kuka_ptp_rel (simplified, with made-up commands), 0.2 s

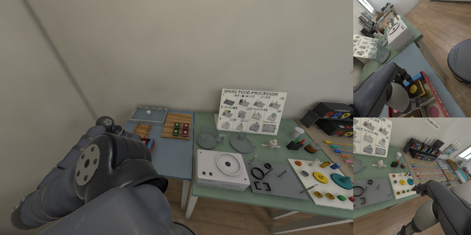R joints 82 41 -59 113 -121 100 -120, 542 -155 352, 0 0 -100, 100 0 0, 96, tips 15 -12 123, 21 106 124, 4 106 125, -13 107 122, -28 104 102. L joints -53 21 67 114 92 -92 -80, 127 488 86, 0 0 -100, -73 68 0, 20, tips 15 -23 124, 15 -71 125, 7 -44 68, -10 -41 61, -21 -40 56. Torso joints 761. Base. Head 54 41. Camera 99 68 660, 44 61 -66, 81 -59 0

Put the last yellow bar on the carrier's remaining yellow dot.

L: PTP_REL {A1 0.49, A2 -0.41, A3 -1.30, A4 -0.94, A5 -1.03, A6 0.76, A7 -1.16}
L: GRIP(5.4)
